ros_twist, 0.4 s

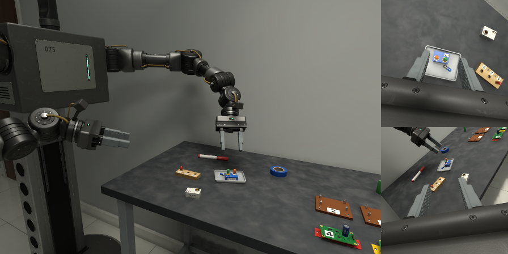R 449 -65 1006, 68 68 -28, 68 -73 -12, 50. L 694 213 937, 27 -54 -80, -90 -44 0, 53. Camera 920 -537 1206, -45 86 -24, 88 47 1

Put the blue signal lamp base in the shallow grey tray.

finished: true
